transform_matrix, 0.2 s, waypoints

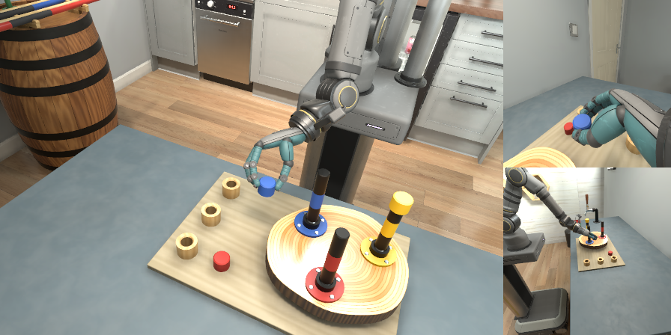R 560 -26 150, 73 21 -66, 32 -95 5, 25, tips 13 20 104, 20 57 105, 6 58 105. Base. Camera 1002 128 577, -71 -30 -64, -43 90 6
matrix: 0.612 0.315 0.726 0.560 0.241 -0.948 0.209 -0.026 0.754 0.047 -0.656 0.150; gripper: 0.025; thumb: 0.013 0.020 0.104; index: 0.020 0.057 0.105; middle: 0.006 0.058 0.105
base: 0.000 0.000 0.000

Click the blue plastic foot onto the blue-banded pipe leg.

matrix: 0.599 0.377 0.707 0.542 0.280 -0.925 0.256 0.010 0.751 0.044 -0.659 0.202; gripper: 0.010; thumb: 0.014 0.034 0.101; index: 0.019 0.050 0.104; middle: 0.006 0.052 0.103
